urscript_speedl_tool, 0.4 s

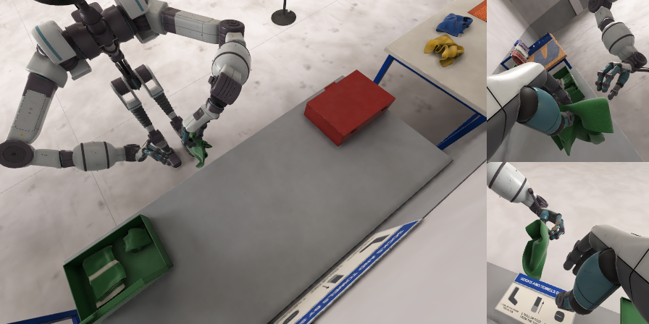R -441 970 477, 88 18 -44, 16 -98 -8, 45, tips 21 25 154, 30 90 155, 6 91 155. L -239 783 481, -14 99 -10, 84 17 52, 4, tips 23 -60 150, 31 -85 154, 5 -84 153. Base. Camera 1988, -6 90 42, 100 7 0

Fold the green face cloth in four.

speedl(in_tool([0.000, 0.000, 0.000, 0.00, 0.00, 0.00]), a=5) # right
rq_move(159) # right
set_thumb([0.000, 0.000, 0.000]) # right
set_index([0.000, 0.000, 0.000]) # right
set_middle([0.000, 0.000, 0.000]) # right
speedl(in_tool([0.002, 0.008, -0.001, 0.00, 0.03, 0.24]), a=5) # left
rq_move(255) # left
set_thumb([0.000, 0.000, 0.000]) # left
set_index([0.000, 0.000, 0.000]) # left
set_middle([0.000, 0.000, 0.000]) # left
set_base([0.000, 0.000, 0.000])
